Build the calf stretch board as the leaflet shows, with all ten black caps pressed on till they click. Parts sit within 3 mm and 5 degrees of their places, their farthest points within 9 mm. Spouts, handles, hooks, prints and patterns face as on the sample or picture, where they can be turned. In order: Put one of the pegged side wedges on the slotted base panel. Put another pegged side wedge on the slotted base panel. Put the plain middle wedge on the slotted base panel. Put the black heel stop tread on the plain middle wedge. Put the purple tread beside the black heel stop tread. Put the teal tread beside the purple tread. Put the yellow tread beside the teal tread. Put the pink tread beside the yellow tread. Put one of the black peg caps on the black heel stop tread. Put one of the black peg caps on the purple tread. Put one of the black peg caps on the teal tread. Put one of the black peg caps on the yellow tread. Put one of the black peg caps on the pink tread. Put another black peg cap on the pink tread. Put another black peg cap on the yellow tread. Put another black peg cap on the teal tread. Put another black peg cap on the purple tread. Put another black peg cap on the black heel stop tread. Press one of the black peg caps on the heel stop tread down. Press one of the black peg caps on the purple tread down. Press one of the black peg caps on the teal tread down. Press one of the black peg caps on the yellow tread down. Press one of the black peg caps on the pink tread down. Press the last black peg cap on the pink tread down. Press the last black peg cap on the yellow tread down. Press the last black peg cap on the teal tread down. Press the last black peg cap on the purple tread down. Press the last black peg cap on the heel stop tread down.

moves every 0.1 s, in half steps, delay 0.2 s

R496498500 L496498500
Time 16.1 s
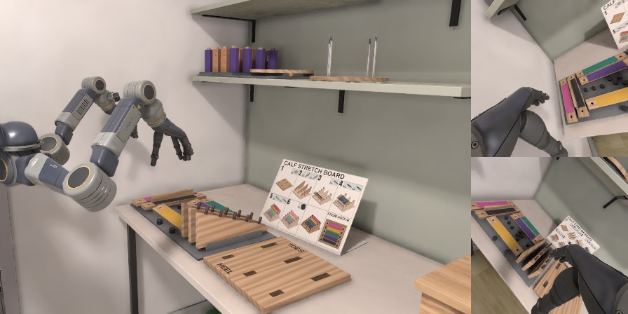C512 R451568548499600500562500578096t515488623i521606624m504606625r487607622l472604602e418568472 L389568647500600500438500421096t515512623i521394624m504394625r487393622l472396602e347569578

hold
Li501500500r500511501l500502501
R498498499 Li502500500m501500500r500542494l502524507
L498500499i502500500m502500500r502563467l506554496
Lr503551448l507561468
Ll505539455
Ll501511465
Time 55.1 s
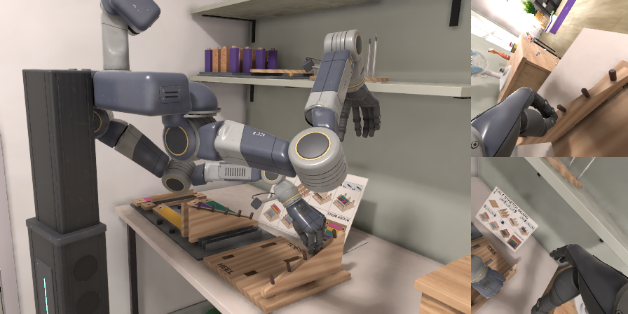C512 R576539498499600500566500575096t515488623i521606624m504606625r487607622l472604602e539539424 L558622510527595518443500582000t515456623i522451625m507453624r490457557l478459551e459580548

L495536504t503485493i502507497m498505497r500499498l500499498
L495544509t501493497i502504499m498502500r500499498
L494550511503500504500t500496498i499500501m498501501r500501500l501500501
L496550512r500502503l501501503
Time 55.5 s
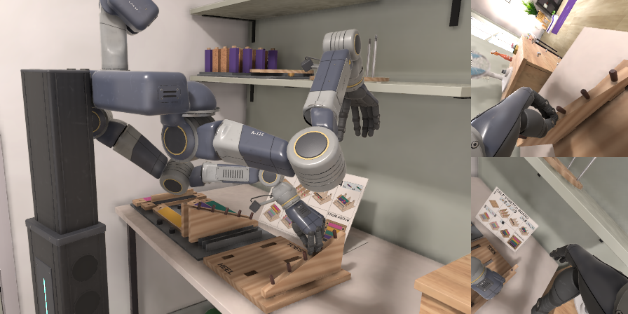C512 R575539498500600500566500575096t515488623i521606624m504606625r487607622l472604602e539539424 L558623509530594518444502583000t515458623i524454624m506453623r490456555l478458550e458581548

L495546513t502493498i500499501r500502505l501502505
L494530512t503491498i500499501m501501500r500501505
L492512511t503490497m501502499
L490498506t503489497i500499500m500501499
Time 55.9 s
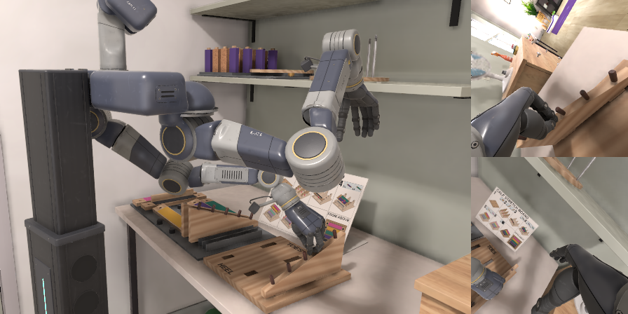C512 R575539497500600500566500575096t515488623i521606624m504606625r487607622l472604602e539539424 L558623508531593519444502583000t513460623i522456623m505454624r490458558l478459553e458581548

L486484502t502488496i499502499m500502498e498498512
L482464495t502487496i499504498m500503498
L475446487t502488496m500504498
L455444470t502487495i498506497m499505497
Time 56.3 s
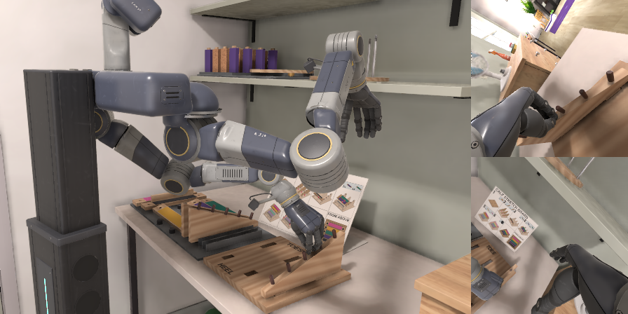C512 R577539498499600500566501575096t515488623i521606624m504606625r487607622l472604602e539539424 L556621509528594519443500582000t515457623i523451625m506452624r490458560l478460555e458582549

L432454453t502486494m499506497r500500499
L417494443t502485494i497507497
L412536440t502488495i498506497m500505497r500499497l500499498
L425568449t500498499i500502500m500501500
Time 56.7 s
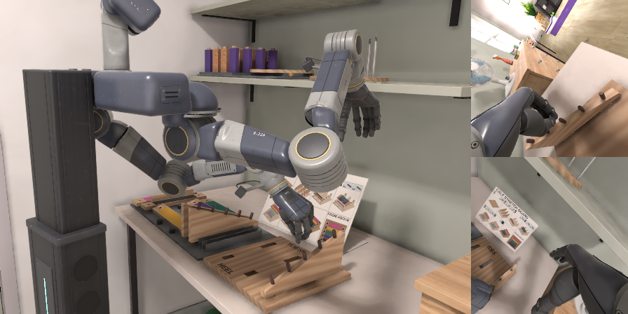C512 R576539498499600500566500575096t515488623i521606624m504606625r487607622l472604602e539539424 L545611501529594519444501583000t515456623i524451625m505452624r490458560l478460555e455584551

L449580464t500501500i501501500m500499501l500499498
L476572485i500501500r500501500l501500500
L497554501r500501501l501501501
L508538506t500499499r500501502l501501502
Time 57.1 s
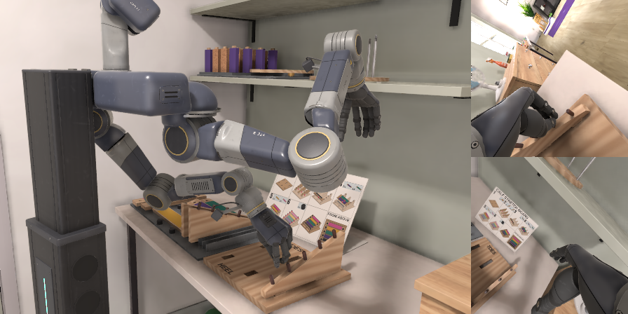C512 R576539498499600500566500575096t515488623i521606624m504606625r487607622l472604602e539539424 L532623493529594519443500582000t515457623i524450626m505451625r490457558l478459553e445595549

L508530506i500499500
L503530506
L503536508r500500501
L503542511t501492498i500499500m500500499l500500501
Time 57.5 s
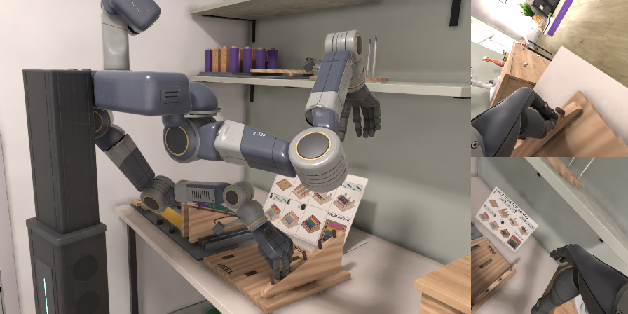C512 R576539498499600500566501575096t515488623i521606624m504606625r487607622l472604602e539539424 L533633493529594519444501583000t514460624i523453625m505452624r490459560l479460554e443596549

L504542513t503481492i498506497m499507497
L504544513t505470485i497512494m499512493r500500499l500500499
L504540513r500499497l500499498
L504524513i497512494m500510494
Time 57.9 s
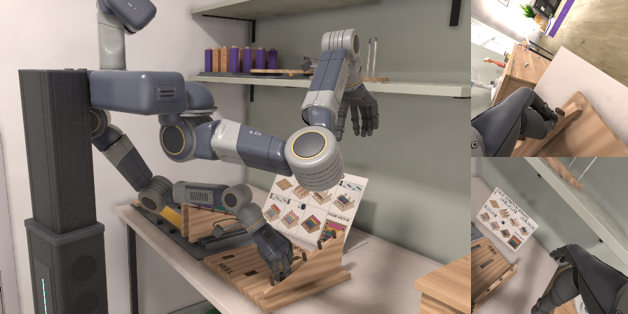C512 R575538498500600500566500575096t515488623i521606624m504606625r487607622l472604602e539539424 L533634492531593518444502583000t514460623i522454624m504455623r490459560l479460555e442597548

L503508515t506469486r499499497l500499498
L501506512i499512494l500499498
L498508508t504470486
Lt503474489i497510496m498509495
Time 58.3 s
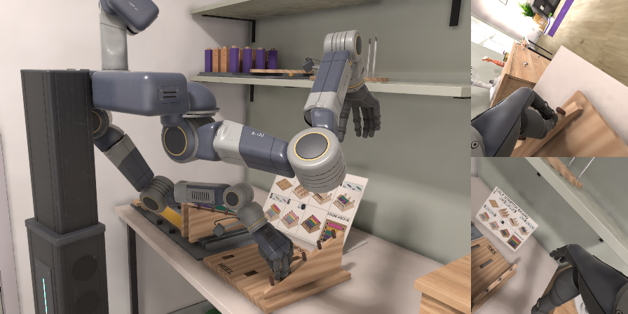C512 R576539498499600500566500575096t515488623i521606624m504606625r487607622l472604602e539539424 L534633493529594519444501583000t515459623i523455624m506455623r490458557l478459552e443597548

L499508506t503480492i498508497m499507497
L498506504t502483493i498506497m499505497r500500501l501501501
L495494502t501491496i500497501m499500499r500500502l501502502
L490480497t500506499i501489501m500487501r500501503l500501503
